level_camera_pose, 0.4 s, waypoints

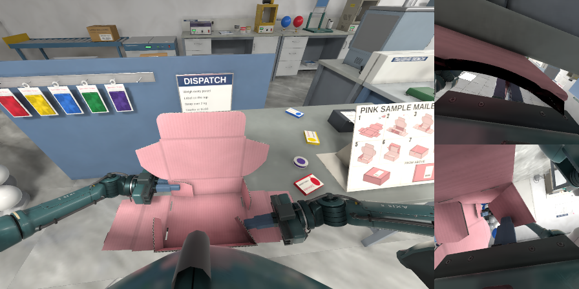R 85 446 178, -96 26 -6, 6 -1 -100, 0. L -134 459 307, 100 4 4, -4 9 99, 7. Base. Head -6 42. Camera 1317, 0 67 74, 100 0 0
R521611295404526494506499400000 L467615327600504504496509599007 B500500500 E500500

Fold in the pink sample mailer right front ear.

R517614290404526494506499400000 L466616327600506504495509599004
